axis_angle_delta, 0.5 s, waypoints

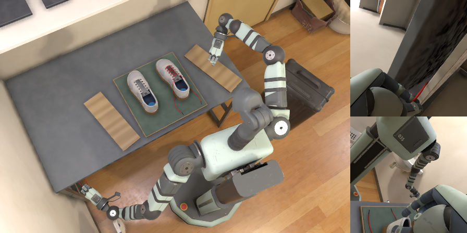R 491 -133 974, -20 17 -96, -73 64 26, 9, tips 13 24 105, 13 54 105, 5 37 63, -8 34 56. L 189 665 676, 73 45 -51, -44 -27 -86, 0, tips 13 -34 105, 14 -42 105, 5 -37 58, -8 -34 52. Base. Camera -125 401 2260, 30 -18 -94, -36 -93 6

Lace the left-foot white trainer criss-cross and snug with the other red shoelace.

right position: 0.0 0.0 0.0; gripper: 0.9; thumb: 0.0 -0.1 0.0; index: 0.0 0.1 0.0; middle: -0.1 0.0 0.0; ring: 0.0 -0.1 -0.1
left position: -0.3 -0.2 0.0; rotation: 0.61 -0.61 -0.51 0.1; thumb: 0.1 -0.8 -0.2; index: 0.1 0.7 -0.3; middle: 0.0 0.0 -0.2; ring: 0.0 -0.1 -0.3
base: 0.0 0.0 0.0
